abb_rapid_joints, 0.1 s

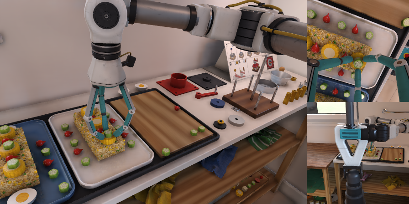R joints 88 37 -81 98 -96 95 77, 521 -87 80, 0 0 -100, -96 29 0, 27, tips 0 -20 199, 18 10 199, -18 10 199. Torso joints 278. Camera 112 162 458, 61 -60 -51, -66 -75 9
MoveAbsJ [87.8,37.2,-81.3,98.2,-95.6,94.9,77.1], vmax, fine, tool0;
g_MoveTo 27.2;
Set_thumb [0.0,-19.7,199.3];
Set_index [17.5,9.9,199.4];
Set_middle [-17.5,10.0,199.5];
Set_torso [278.1];

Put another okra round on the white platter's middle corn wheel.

MoveAbsJ [87.9,37.2,-81.3,98.2,-95.6,95.0,77.0], vmax, fine, tool0;
g_MoveTo 27.8;
Set_thumb [0.0,-19.2,199.3];
Set_index [18.2,10.2,199.5];
Set_middle [-18.1,10.2,199.5];
